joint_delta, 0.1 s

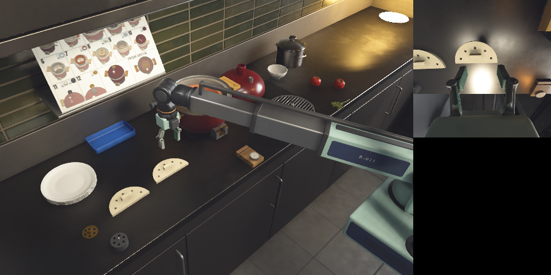R joints -27 94 196 196 1 -93 26, 810 385 132, 0 2 -100, 1 -100 -2, 62. Torso joints 715. Base. Camera -44 955 1028, 56 -50 -65, -67 -75 0

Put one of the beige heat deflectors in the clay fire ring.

R483467501501505534522500
